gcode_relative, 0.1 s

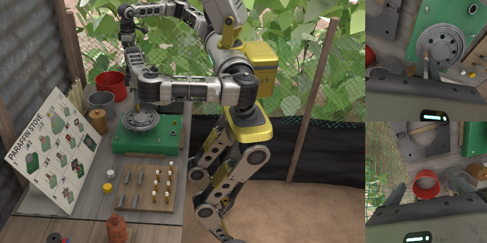R 423 -363 236, 0 0 -100, 19 98 0, 110. L 402 -87 160, 0 0 -100, 0 100 0, 10. Base. Camera 363 1114 947, -10 -79 -60, -99 13 0

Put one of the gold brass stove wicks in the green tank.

T2 G91 G1 X-0.1 Y-0.2 Z-11.3 A-0.1 B0.2 C0.0 S7.7
